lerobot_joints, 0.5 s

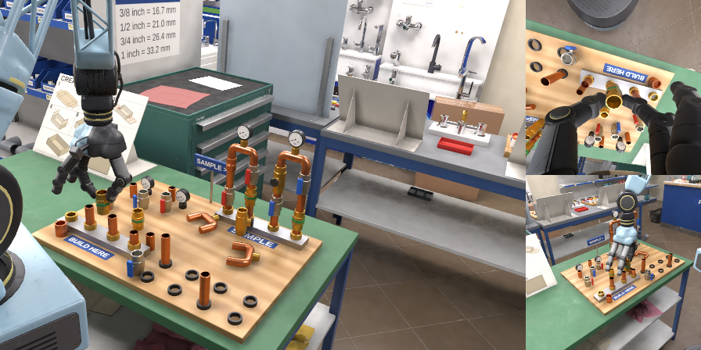R joints -28 31 21 124 -22 28 -55, 430 376 181, 0 1 -100, -51 86 1, 21, tips 0 -23 175, 30 102 173, 0 22 177, -30 106 171. Torso joints 594. Base. Camera -1 -558 718, 65 63 -42, 72 -69 9
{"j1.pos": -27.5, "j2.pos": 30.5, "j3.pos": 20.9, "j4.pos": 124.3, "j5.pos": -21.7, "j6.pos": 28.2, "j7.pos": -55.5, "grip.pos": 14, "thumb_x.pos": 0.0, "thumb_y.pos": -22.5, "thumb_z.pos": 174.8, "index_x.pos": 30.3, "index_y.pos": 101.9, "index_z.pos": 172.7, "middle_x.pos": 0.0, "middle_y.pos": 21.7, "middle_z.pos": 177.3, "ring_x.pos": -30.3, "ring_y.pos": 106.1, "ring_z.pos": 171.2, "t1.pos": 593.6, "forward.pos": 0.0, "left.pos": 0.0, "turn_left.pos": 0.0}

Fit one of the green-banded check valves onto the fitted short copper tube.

{"j1.pos": -20.2, "j2.pos": 32.5, "j3.pos": 20.2, "j4.pos": 124.8, "j5.pos": -24.1, "j6.pos": 26.4, "j7.pos": -66.3, "grip.pos": 4, "thumb_x.pos": 0.0, "thumb_y.pos": 2.8, "thumb_z.pos": 162.8, "index_x.pos": 30.3, "index_y.pos": 95.1, "index_z.pos": 176.1, "middle_x.pos": 0.0, "middle_y.pos": -19.8, "middle_z.pos": 154.9, "ring_x.pos": -30.3, "ring_y.pos": 97.2, "ring_z.pos": 175.4, "t1.pos": 593.2, "forward.pos": 0.2, "left.pos": 0.0, "turn_left.pos": 0.0}
